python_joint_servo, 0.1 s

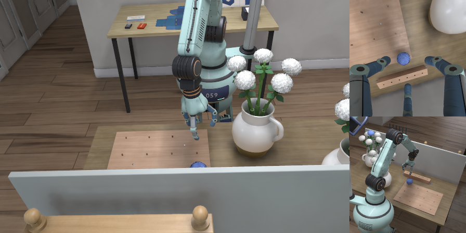R joints 23 24 107 16 44 -73, 437 -151 223, 4 14 -99, 79 60 12, 83, tips 0 -50 147, 43 25 147, -43 25 147. Torso joints 285. Base. Camera 1233 -304 930, -78 6 -63, 13 99 -6
arm.servo_j([0.404, 0.425, 1.863, 0.288, 0.774, -1.269])
arm.gripper.move(0.083)
arm.move_thumb(0.000, -0.050, 0.147)
arm.move_index(0.043, 0.025, 0.147)
arm.move_middle(-0.043, 0.025, 0.147)
torso.move(0.285)
base.move(0.000, 0.000, 0.000)

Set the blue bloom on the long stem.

arm.servo_j([0.361, 0.543, 1.804, 0.202, 0.686, -1.144])
arm.gripper.move(0.086)
arm.move_thumb(0.000, -0.051, 0.147)
arm.move_index(0.044, 0.025, 0.147)
arm.move_middle(-0.044, 0.026, 0.147)
